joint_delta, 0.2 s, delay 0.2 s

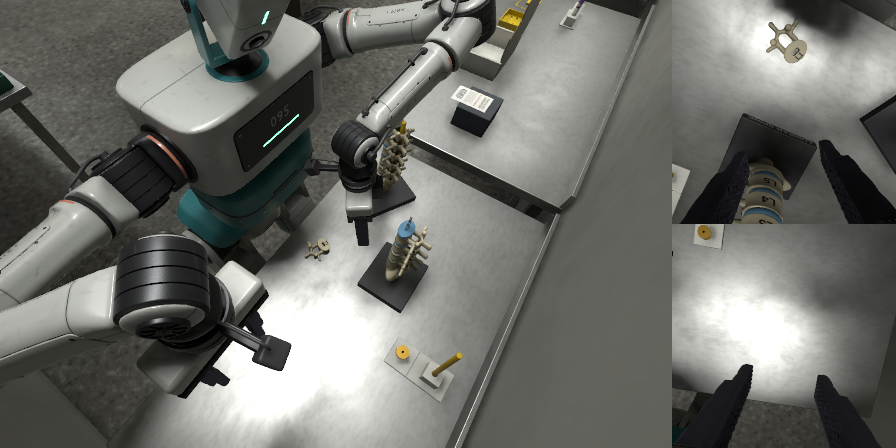R joints 132 70 -100 115 -63 111 47, 340 -330 364, 0 0 -100, 2 -100 0, 62. L joints 114 14 -106 122 100 -76 -44, 325 37 193, 12 8 -99, -55 83 0, 70. Torso joints 342. Base. Camera 495 -337 873, -28 43 -86, 82 58 2

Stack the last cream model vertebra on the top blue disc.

R499501500501499499500500 L406436421545393595859500 T501 B500500500
